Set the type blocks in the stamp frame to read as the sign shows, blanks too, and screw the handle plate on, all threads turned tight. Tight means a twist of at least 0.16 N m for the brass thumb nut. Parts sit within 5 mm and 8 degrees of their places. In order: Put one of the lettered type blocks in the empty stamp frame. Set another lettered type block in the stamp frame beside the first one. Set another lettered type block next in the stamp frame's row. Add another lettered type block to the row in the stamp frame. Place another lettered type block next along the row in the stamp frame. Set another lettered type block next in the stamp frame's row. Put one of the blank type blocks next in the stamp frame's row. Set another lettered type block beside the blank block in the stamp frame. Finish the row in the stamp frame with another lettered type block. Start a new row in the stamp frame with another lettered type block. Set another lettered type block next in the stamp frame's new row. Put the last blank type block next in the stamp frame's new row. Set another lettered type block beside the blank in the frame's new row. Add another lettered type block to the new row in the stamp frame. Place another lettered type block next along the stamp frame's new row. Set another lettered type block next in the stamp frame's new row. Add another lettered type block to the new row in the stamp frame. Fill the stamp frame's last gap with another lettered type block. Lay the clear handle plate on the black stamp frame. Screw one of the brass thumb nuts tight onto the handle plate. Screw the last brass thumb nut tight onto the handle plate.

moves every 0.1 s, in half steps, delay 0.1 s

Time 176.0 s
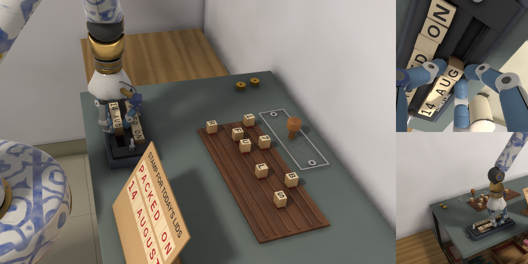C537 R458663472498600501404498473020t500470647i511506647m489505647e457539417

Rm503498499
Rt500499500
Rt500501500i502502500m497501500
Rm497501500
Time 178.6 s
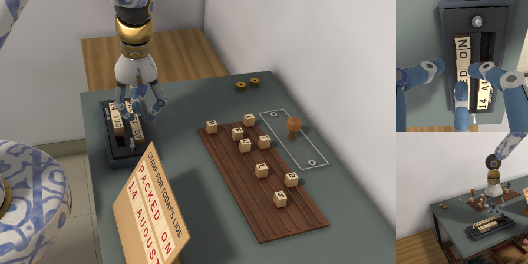C537 R475652469499600502406498535028t500468647i515508647m485508647e455535411

R560498492500574500500
R558500491498574499500
R557500492498574499500
R559500493498574499500
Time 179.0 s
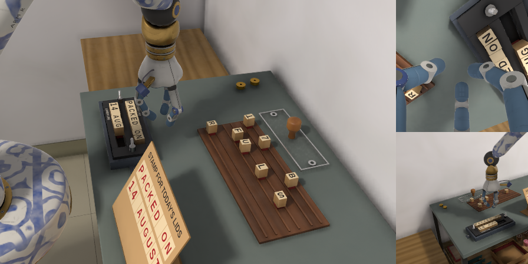C537 R486651468499600502435498576028t500468647i515508647m485508647e456537413

R560500492498574499500
R557500492498574499500
R559500493498574499500
R559500493498574499500
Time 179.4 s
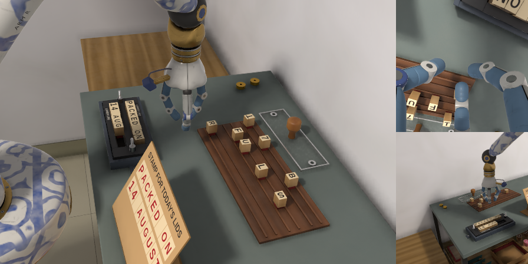C537 R499652466500600501486499599028t500468647i515508647m485508647e459540416

R560500492500574500500
R558500491500574500500
R560500492500574500500
R559500493498572499500
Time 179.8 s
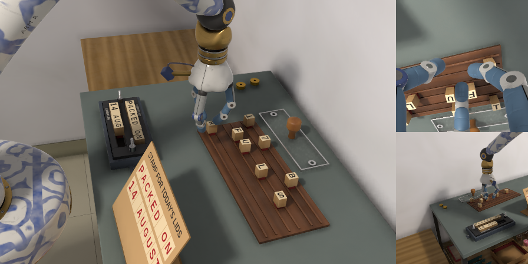C537 R514652464500600500549500587028t500468647i515508647m485508647e462544419

R559500493498574499500
R560502492500574500500
R564510491501566498500
R564520491501554498500
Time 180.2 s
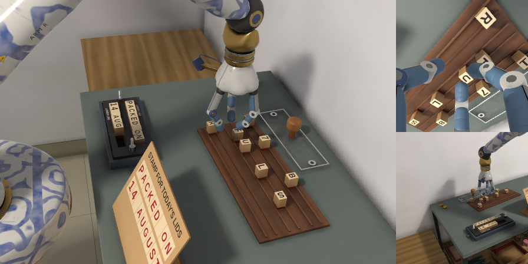C537 R526652462500600500585501553028t500468647i515508647m485508647e467551423

R543526494500530500500
R517528497500510500500
R503516499
R500504500
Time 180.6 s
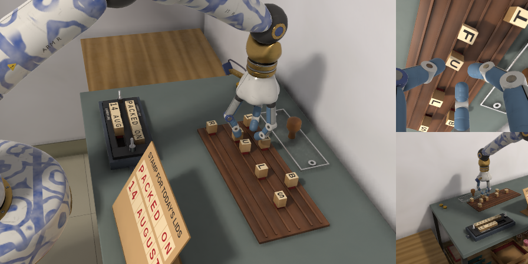C537 R537656460499600500597501523028t500468647i515508647m485508647e472560425

hold
hold
Rt500498500i497498500m503499500
hold
hold
